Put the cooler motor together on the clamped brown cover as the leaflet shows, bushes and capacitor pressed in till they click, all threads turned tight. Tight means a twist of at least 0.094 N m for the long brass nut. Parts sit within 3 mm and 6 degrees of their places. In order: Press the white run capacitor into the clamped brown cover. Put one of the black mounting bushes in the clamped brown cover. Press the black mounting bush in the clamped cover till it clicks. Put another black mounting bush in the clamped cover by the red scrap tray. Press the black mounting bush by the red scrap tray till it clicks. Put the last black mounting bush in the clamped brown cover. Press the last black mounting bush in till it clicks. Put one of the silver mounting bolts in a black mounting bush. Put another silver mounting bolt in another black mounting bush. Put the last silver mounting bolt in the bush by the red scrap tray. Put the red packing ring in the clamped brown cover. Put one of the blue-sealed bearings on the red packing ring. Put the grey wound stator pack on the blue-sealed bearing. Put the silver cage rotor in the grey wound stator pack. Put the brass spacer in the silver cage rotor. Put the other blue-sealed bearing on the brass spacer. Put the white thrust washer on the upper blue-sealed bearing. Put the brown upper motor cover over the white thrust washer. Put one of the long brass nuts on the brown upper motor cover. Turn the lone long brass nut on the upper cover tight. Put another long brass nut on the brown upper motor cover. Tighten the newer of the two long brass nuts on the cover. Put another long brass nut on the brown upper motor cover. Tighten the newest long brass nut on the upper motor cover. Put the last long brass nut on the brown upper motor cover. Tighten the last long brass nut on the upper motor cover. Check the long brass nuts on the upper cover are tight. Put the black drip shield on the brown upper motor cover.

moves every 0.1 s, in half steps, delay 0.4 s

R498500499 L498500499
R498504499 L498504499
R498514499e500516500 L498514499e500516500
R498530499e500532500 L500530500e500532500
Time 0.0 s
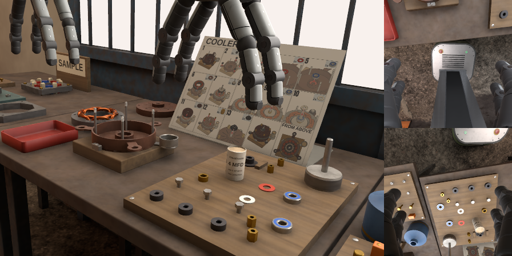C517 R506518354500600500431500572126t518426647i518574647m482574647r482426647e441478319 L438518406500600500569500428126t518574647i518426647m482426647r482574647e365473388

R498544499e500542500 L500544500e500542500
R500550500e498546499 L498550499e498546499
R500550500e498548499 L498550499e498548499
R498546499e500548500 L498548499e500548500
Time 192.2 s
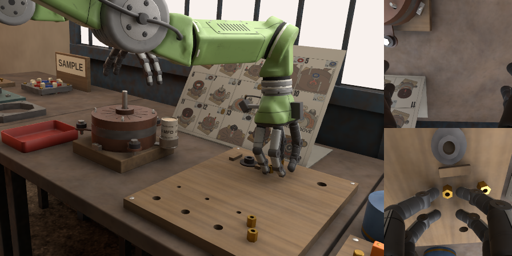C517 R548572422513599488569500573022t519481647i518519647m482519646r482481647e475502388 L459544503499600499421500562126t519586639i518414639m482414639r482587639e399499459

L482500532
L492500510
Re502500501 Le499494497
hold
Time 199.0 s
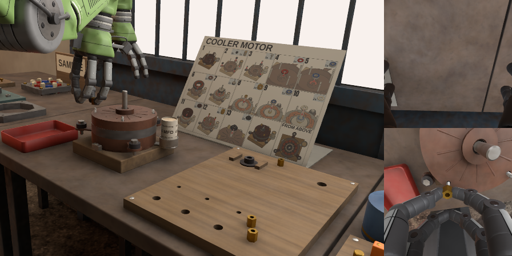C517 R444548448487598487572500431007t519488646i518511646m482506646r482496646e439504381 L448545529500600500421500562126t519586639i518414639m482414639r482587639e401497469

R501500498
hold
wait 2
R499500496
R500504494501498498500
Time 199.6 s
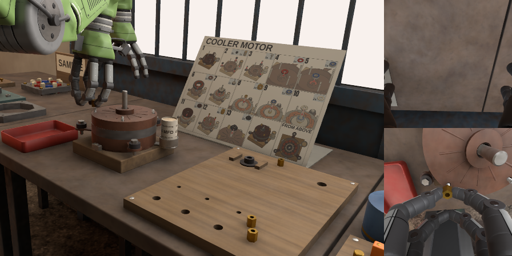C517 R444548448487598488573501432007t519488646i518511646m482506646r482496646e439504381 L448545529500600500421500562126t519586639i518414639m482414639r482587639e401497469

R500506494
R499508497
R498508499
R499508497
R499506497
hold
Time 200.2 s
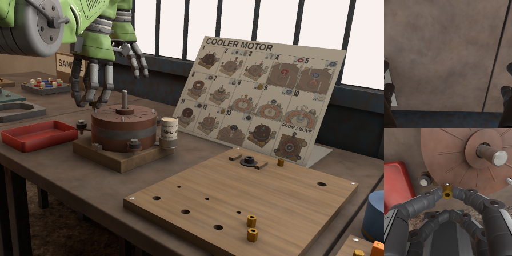C517 R444549447488599488574500432007t519488646i518511646m482506646r482496646e439505381 L448545529500600500421500562126t519586639i518414639m482414639r482587639e401497469

hold
R496500501499548502500i500477489m500478488r500523487
R492500506497598501500t500515493i500478490m500479489r500522488
R492500510498616499500
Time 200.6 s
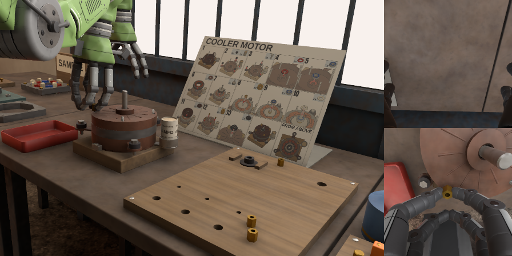C517 R444551448488599488574500432007t519488646i518511646m482506646r482496646e439506381 L448545529500600500421500562126t519586639i518414639m482414639r482587639e401497469

R496500511500618500500t500514494i500480491m500480490r500520489
R499500510500618500500
R503500510500618500500m500481490
R506500508500618500500i500481491r500519489
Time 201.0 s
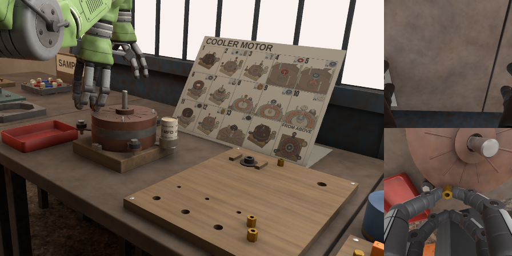C517 R443551449484598493536500407007t519488646i518511646m482506646r482496646e439506379 L448545529500600500421500562126t519586639i518414639m482414639r482587639e401497469

R508500507500618500500i500482491
R511502504500618500500t500514493
R512502502500618500500
R513500498500618500500
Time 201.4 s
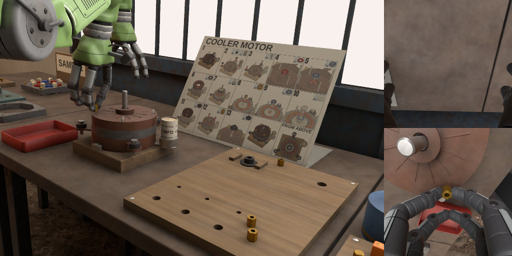C517 R443551452484598506462499408007t519487646i518511646m482507646r482496646e439506374 L448545529500600500421500562126t519586639i518414639m482414639r482587639e401497469

R515500495500618500500
R513500492498618499500
R512500489498618499500
R510500484499616497500
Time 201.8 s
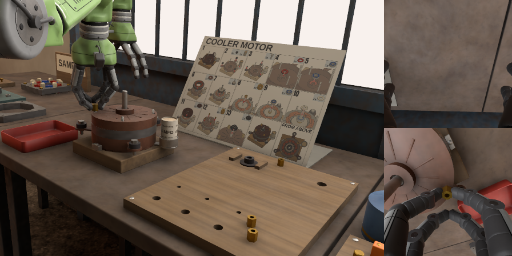C517 R446551455494598516405499470007t518487646i518511646m482507646r482496646e437505370 L448545529500600500421500562126t519586639i518414639m482414639r482587639e401497469

R508500484499616497500
R506500483500618500500
R503500480500618500500e500492523
R498500480500618500500e502500526
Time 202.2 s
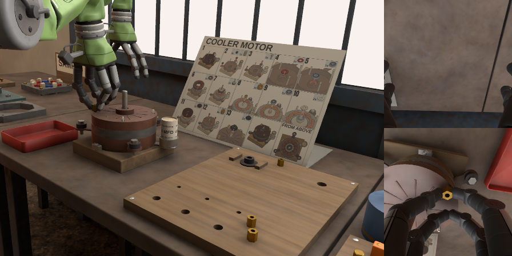C517 R449551454509599514416499554007t518488646i518511646m482507646r482496646e437501369 L448545529500600500421500562126t519586639i518414639m482414639r482587639e401497469

R496500482498618499500e501496528
R493500483498616499500e503490527
R489500483498616499500t500512495m500482491r500519490e502488524 Le500500500
R488500485500616500500e503486520 Le502504501
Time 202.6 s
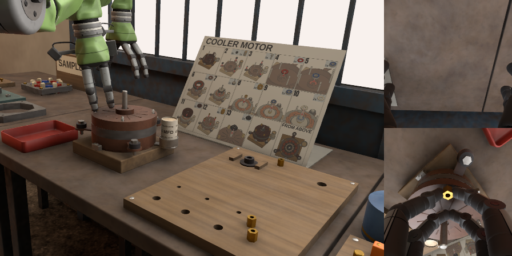C517 R451551451517599501498500600007t518489646i518512646m482507646r482496646e437498374 L448545529500600500421500562126t519586639i518414639m482414639r482587639e401497469

R487500489500618500500e505494515
R484500490500618500500e506494513 Le499496497
R486500493500608500500e506490506 Le500500500
R491500495499568502500e503494503
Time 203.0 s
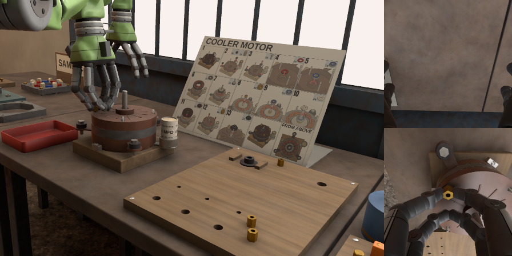C517 R450551448513598488568500573007t518489645i518512646m482507646r482496646e437496378 L448545529500600500421500562126t519586639i518414639m482414639r482587639e401497469

R495500496500526500500e501500503
Re500504500 Le500494500
hold
hold
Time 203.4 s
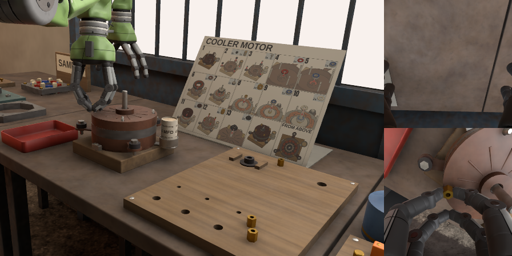C517 R447551446498598483600500491007t518489646i518512646m482507646r482496646e439494381 L448545529500600500421500562126t519586639i518414639m482414639r482587639e401497469

Rt500509496i499485494m500486493r500515493
R499498496500500500500t500503499i500495498m500495498r500505498
R499496496t500499500i500501500m500501500r500499500
R499492496t500499500i500501500m500501500
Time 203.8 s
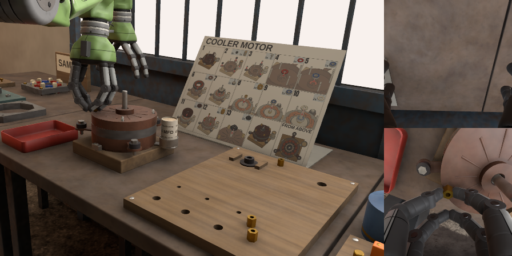C517 R446551446497598483599500486007t518489646i518512646m482507646r482496646e439494380 L448545529500600500421500562126t519586639i518414639m482414639r482587639e401497469

R499486496t500498500i500501500m500501500r500499500
R501484498500492500500t500498500i500502500m500502500r500498500
R506488500500452500500t500495500i500505500m500507500r500493500
R513496500500406500500t500495500i500505500m500509500r500488500
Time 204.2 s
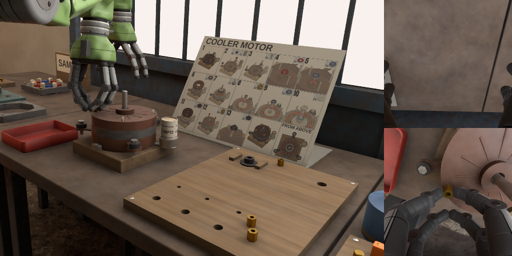C517 R446550446497598483599500485011t518487646i518514647m482508646r482494647e439494380 L448545529500600500421500562126t519586639i518414639m482414639r482587639e401497469

R512498502500386500500t500497500i500503500m500508500
R511498504500382500500r500493500
R510498508500382500500e496526488
R509500510500382500500e497526484 Le502500501
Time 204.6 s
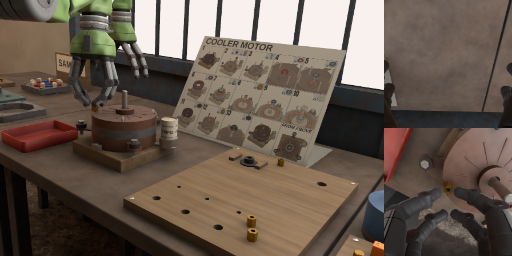C517 R448548446503598483598500520020t518482646i518518647m482514646r482488647e438495381 L448545529500600500421500562126t519586639i518414639m482414639r482587639e401497469

R507500511500382500500
R502500511500382500500
R498498512500382500500
R496500511500382500500
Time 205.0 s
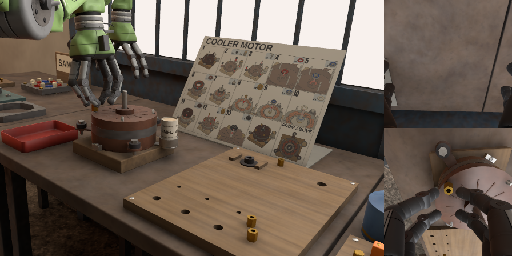C517 R451548449515598492547500588022t518481646i518519647m482519646r482481647e437501378 L448545529500600500421500562126t519586639i518414639m482414639r482587639e401497469

R494500511500382500500
R490498509500382500500
R489498507500382500500
R488500504500382500500
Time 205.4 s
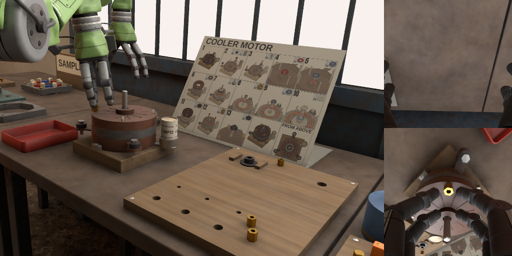C517 R451548452516599506462500592022t518481646i518519647m482519646r482481647e437508374 L448545529500600500421500562126t519586639i518414639m482414639r482587639e401497469

R485500501501382503500
R484498498501382503500
R485498495500382500500
R486500493501382498500
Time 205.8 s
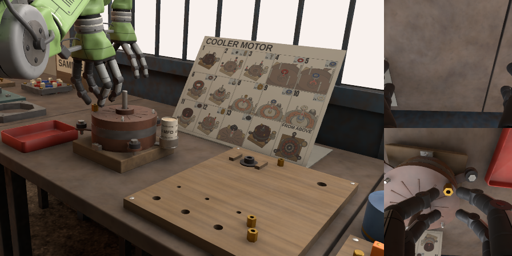C517 R449548454507599515408500540022t518481646i518519647m482519646r482481647e437512372 L448545529500600500421500562126t519586639i518414639m482414639r482587639e401497469

R489500490500384500500
R489500488500384500500
R493500485500382500500
R497500484500382500500
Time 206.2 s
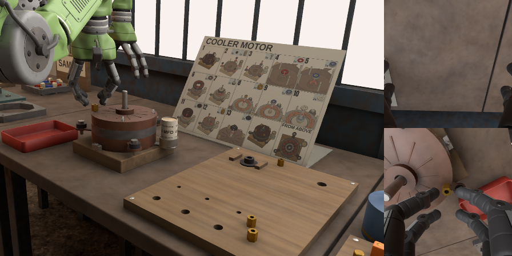C517 R445548454490599514417500445022t518481646i518519647m482519646r482481647e438514374 L448545529500600500421500562126t519586639i518414639m482414639r482587639e401497469

R499508485500384500500
R501518485499392502500
R500514489499432502500
R500506494502476501500
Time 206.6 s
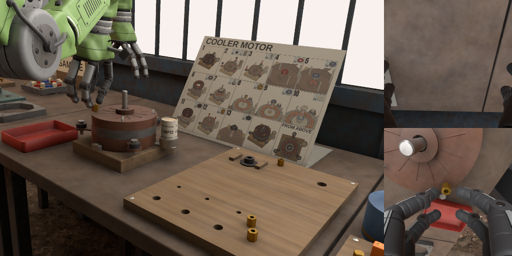C517 R443548451483599503479500402022t518481646i518519647m482519646r482481647e439513377 L448545529500600500421500562126t519586639i518414639m482414639r482587639e401497469

hold
hold
Rt500502500i500497500m500498500r500503500
R499500497t500504500i500495500m500495500r500505500
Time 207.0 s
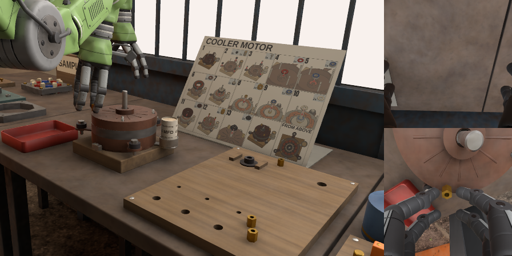C517 R443551449483598492541500409022t518481646i518519647m482519646r482481647e440510380 L448545529500600500421500562126t519586639i518414639m482414639r482587639e401497469

Rt500504500i500495500r500505500
Rt500504500i500495500m500495500r500505500
Rt500504500i500495500m500495500r500505500
Rt500499500i500494500m500495500r500505500
Rt500499500i500499500m500495500r500506500
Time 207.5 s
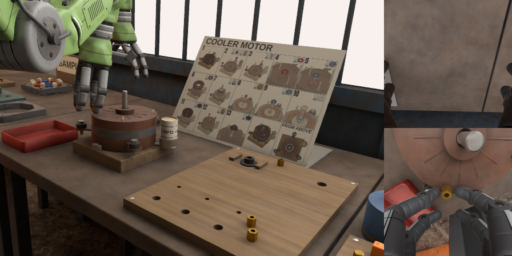C517 R443551449483598493540500409017t518483646i518517647m482517646r482483647e440510380 L448545529500600500421500562126t519586639i518414639m482414639r482587639e401497469

Rm500495500r500506500
Rm500495500r500505500
R498500499500508500500t500503499i500494498m500497499r500504498e501492498 Le500502500
R498498506498548499500t500508497i500487495m500490495r500510495
